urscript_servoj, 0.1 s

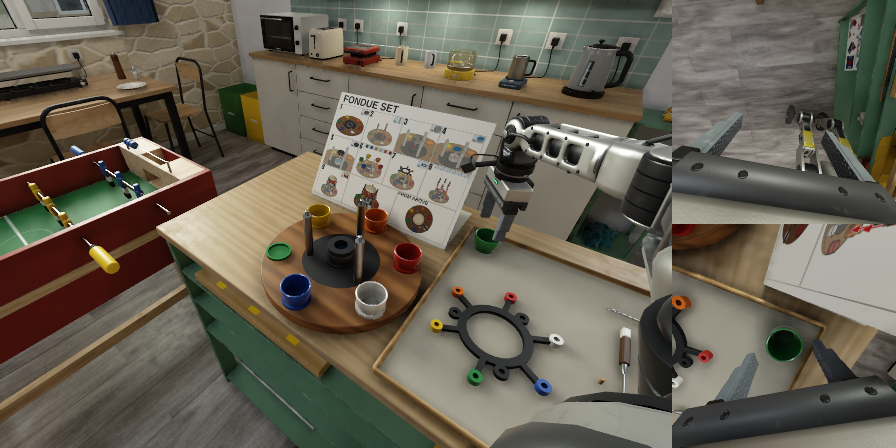R joints 64 75 -72 48 -90 80 -80, 378 -656 78, 0 0 -100, 79 -62 0, 76. L joints 117 78 -94 121 -73 106 -135, 330 330 286, 0 0 -100, 0 -100 0, 110. Torso joints 439. Base. Head -34 37. Camera 112 -49 505, 66 -45 -61, -56 -83 0
servoj([1.1168, 1.3109, -1.2593, 0.8372, -1.5673, 1.4041, -1.4004]) # right
rq_move(78) # right
servoj([2.0406, 1.3678, -1.6339, 2.1098, -1.2782, 1.8587, -2.3578]) # left
rq_move(0) # left
set_torso([0.439])
set_base([0.000, 0.000, 0.0000])
set_head([-0.5990, 0.6507])

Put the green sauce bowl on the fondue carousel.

servoj([1.0994, 1.3005, -1.2617, 0.8220, -1.5585, 1.3851, -1.4068]) # right
servoj([2.0406, 1.3668, -1.6339, 2.1094, -1.2780, 1.8587, -2.3572]) # left
set_base([0.000, 0.000, 0.0002])
